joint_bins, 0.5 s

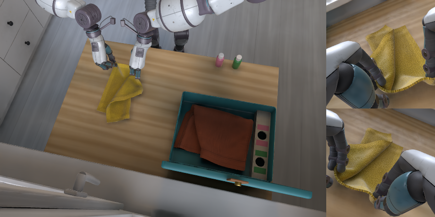R joints 81 75 -74 134 44 -62 84, 549 -252 813, -11 27 -96, 97 -19 -17, 0, tips 20 49 154, 31 63 155, 8 58 153. L joints 131 15 -124 119 45 -58 121, 582 -137 815, -12 -16 -98, -99 12 10, 20, tips 21 -38 153, 30 -78 154, 6 -78 154. Torso joints 408. Camera 1217 38 1873, -37 -4 -93, 0 100 -4

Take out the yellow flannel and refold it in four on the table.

128 128 128 128 128 128 128 0 128 128 128 128 128 128 128 128 128 139 133 126 131 131 142 108 62 128 133 128 128 123 128 128 122 128 129
